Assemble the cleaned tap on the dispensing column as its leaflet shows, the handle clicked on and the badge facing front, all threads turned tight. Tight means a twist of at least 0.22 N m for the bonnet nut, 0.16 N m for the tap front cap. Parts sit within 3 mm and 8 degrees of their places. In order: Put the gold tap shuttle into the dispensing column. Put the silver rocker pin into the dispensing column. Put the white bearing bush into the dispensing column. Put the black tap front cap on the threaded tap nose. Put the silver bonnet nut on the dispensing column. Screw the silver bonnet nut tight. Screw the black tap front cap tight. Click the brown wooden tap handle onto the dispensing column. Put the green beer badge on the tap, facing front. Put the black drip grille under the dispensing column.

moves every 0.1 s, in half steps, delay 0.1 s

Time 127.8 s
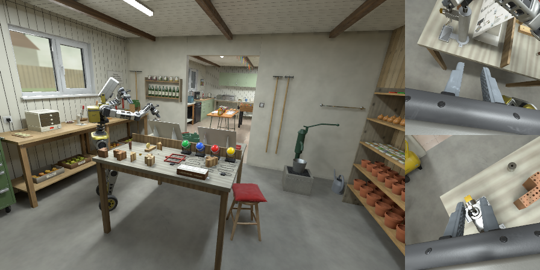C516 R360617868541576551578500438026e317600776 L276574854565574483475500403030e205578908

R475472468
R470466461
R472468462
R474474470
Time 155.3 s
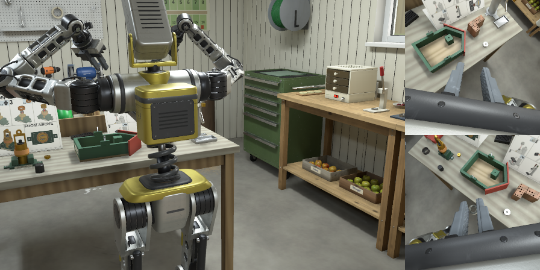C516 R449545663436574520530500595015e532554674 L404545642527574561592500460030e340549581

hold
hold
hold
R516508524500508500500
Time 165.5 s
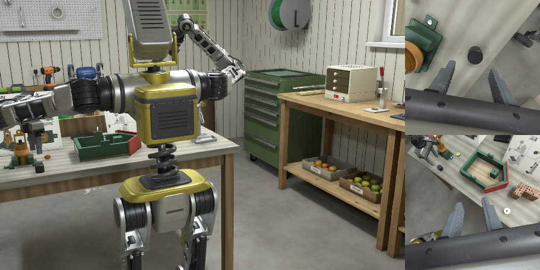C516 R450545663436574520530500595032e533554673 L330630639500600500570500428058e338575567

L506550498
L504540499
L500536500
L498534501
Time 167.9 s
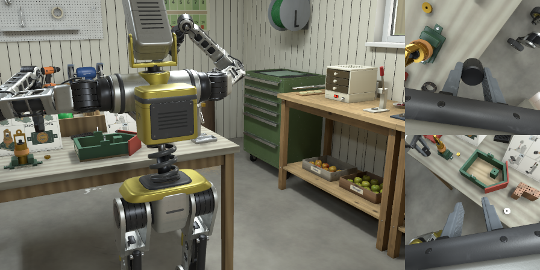C516 R450545663436574520530500595032e533554673 L338601639503600506572501430033e336566566

L586428505519488484500
L590430506519488484500
L590430506522488485500
L590430506522488485500
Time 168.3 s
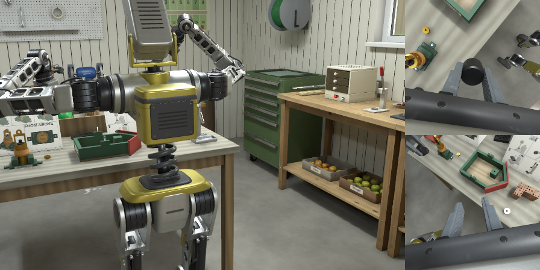C516 R450545663436574520530500595032e533554673 L356584640512597520578503438033e336563565

L588430506521486483500
L589428508521486483500
L588428506521488483500
L589428504521488483500
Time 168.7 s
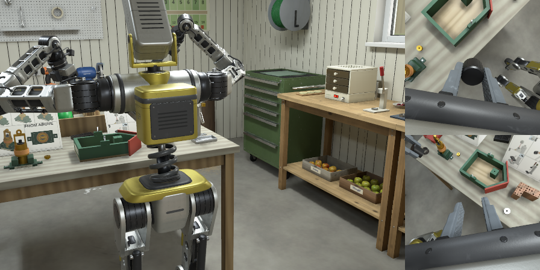C516 R450545663436574520530500595032e533554673 L376569641520590538585504447033e336560568

L588428505522488485500
L588428506522488485500
L578436506518488486500
L562450504515490488500
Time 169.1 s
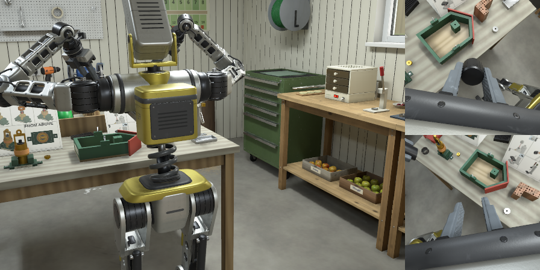C516 R450545663436574520530500595032e533554673 L395553642525580554589502455033e338554577

L539468502510494492500
L517486500
hold
hold
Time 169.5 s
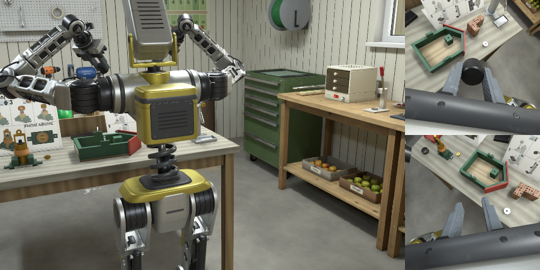C516 R450545663436574520530500595032e533554673 L405545642526575561592500460033e340550583

hold
hold
R504526516497502493528
R506552532493504483500
R508572544491504478500
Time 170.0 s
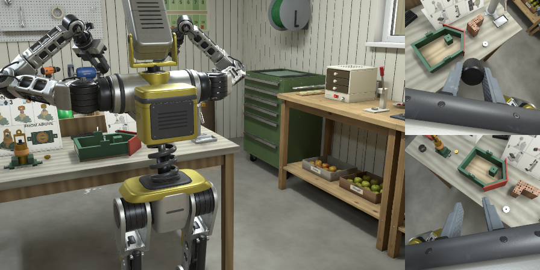C516 R450549665439577520531500595050e533555673 L404545642527575561592500460033e340550583

R511584549490506474500
R511590551489506472500
R511588551488506470500e506506498
R512586553488506470500e504500499
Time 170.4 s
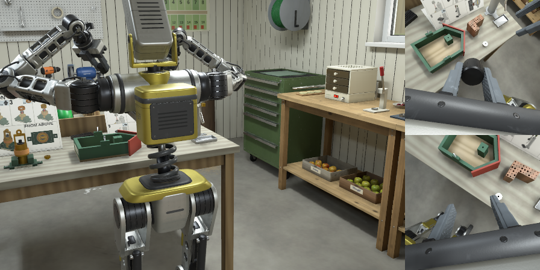C516 R453567676457589515535502594060e534561673 L404545642527575561592500460033e340550583

R514586553489506472500
R513588551489506472500
R511586551489506472500
R511586549490506474500
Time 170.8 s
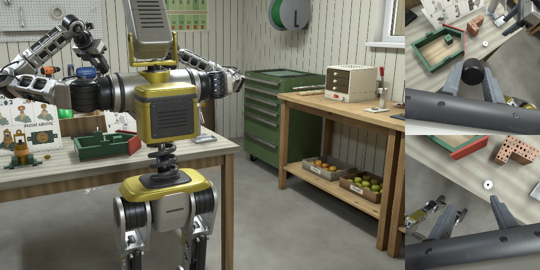C516 R455586687478597508539502592060e533563673 L404545642527575561592500460033e340550582

R511588545492504475500
R510592537494504479500
R507594529494504485500
R504596520496502489500
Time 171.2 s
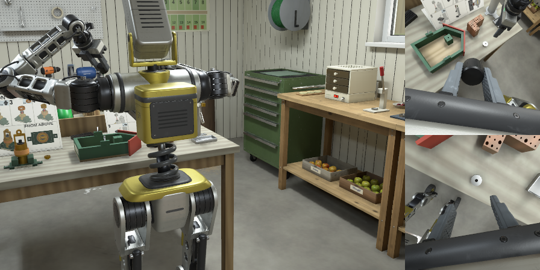C516 R458606697495600501543501590060e527568674 L404545642526575561592500460033e340550582

R502592512499502492500
R502576506
R501556502
R500530500
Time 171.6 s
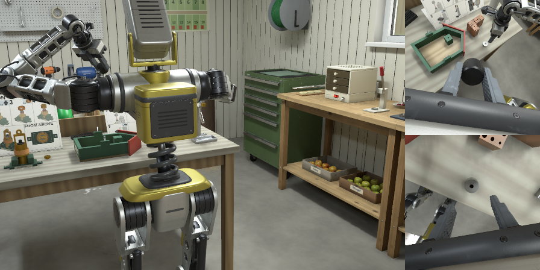C516 R458625699500600500544500590060e525575673 L404545642527575561592500460033e340550582

hold
hold
hold
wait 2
R496530501
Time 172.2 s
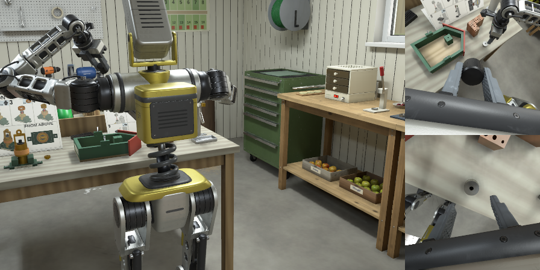C516 R458627699500600500544500590060e525577672 L404545642527575561592500460033e340550582

R493560503
R492566501
R494554502
R498544501
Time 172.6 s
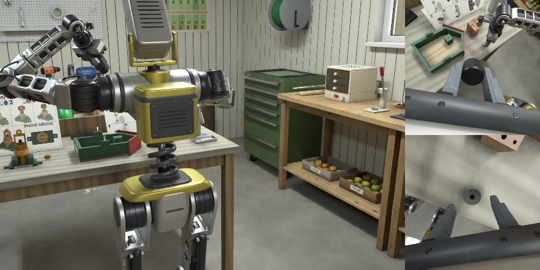C516 R457638699500600500544500590060e523581671 L404545643527575561592500460033e340550582

R500538500
R500536500
R500532500
R500520500
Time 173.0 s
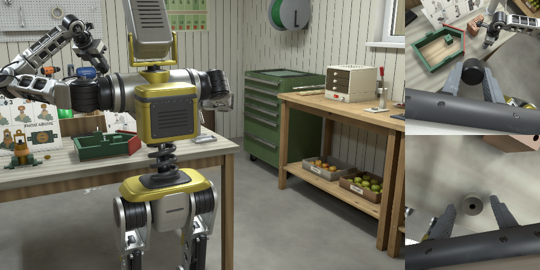C516 R457647699500600500544500590060e522584670 L404545642527575561592500460033e340550582

hold
hold
hold
R500500500500500500460
R500500500500500500460
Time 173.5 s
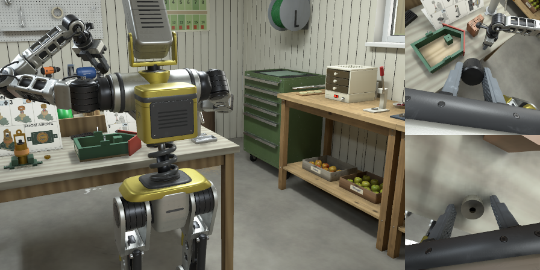C516 R457648699500600500544500590060e522585670 L404545642527575561592500460033e340550582

R500500500498500501460
R500500500500500500490
R500486500500500500490
R500464500500500500490
